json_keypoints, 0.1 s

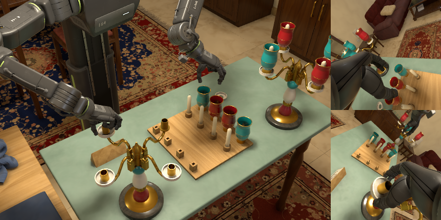R 469 -333 276, 2 1 -100, 32 95 1, 52, tips 13 7 105, 20 71 106, 5 71 105, -9 36 47, -18 35 43. L 572 48 318, 4 2 -100, -75 -65 -4, 53, tips 12 -7 104, 20 -73 106, 6 -73 105, -8 -34 55, -18 -33 50. Base. Camera 1187 -771 1090, -53 52 -67, 70 71 -1
{"right": {"points": [467.0, -334.4, 395.7, 457.6, -367.3, 275.2, 480.3, -299.5, 276.1], "thumb": [12.7, 6.9, 104.7], "index": [20.1, 70.7, 105.6], "middle": [5.4, 71.4, 105.3], "ring": [-8.8, 35.6, 47.2], "little": [-18.1, 34.8, 42.8]}, "left": {"points": [567.5, 45.2, 438.3, 544.3, 23.6, 316.9, 599.7, 71.5, 319.9], "thumb": [12.0, -6.8, 104.2], "index": [19.7, -72.8, 105.6], "middle": [5.5, -72.6, 105.2], "ring": [-8.3, -33.8, 55.2], "little": [-18.2, -32.6, 50.1]}, "base": [0.0, 0.0, 0.000]}

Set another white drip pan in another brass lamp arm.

{"right": {"points": [467.0, -333.9, 404.7, 457.1, -368.3, 284.3, 480.6, -297.8, 285.1], "thumb": [12.7, 4.9, 104.7], "index": [20.1, 72.7, 105.6], "middle": [5.4, 73.4, 105.3], "ring": [-9.0, 35.9, 47.1], "little": [-17.8, 34.8, 42.8]}, "left": {"points": [549.9, 85.6, 409.7, 514.8, 65.3, 288.4, 591.5, 109.4, 291.1], "thumb": [13.1, 1.5, 104.1], "index": [20.2, -79.0, 105.4], "middle": [4.9, -79.0, 105.1], "ring": [-8.3, -33.9, 55.3], "little": [-18.0, -32.5, 50.1]}}
